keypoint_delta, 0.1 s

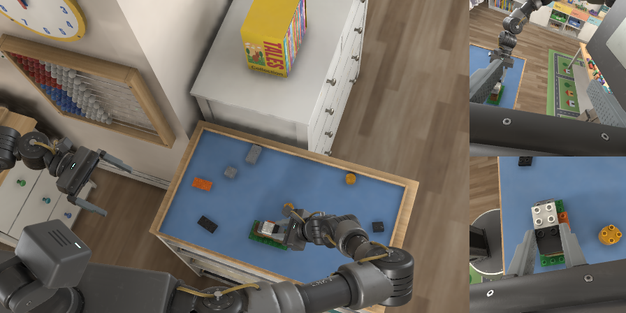R -94 1510 439, -65 72 23, 34 0 94, 31. L -446 1088 429, 87 28 -41, -40 -11 -91, 110. Camera 1615, -13 90 41, 99 15 0

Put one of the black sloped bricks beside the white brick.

R500505500503499509496499491 L500500500500501501501501500
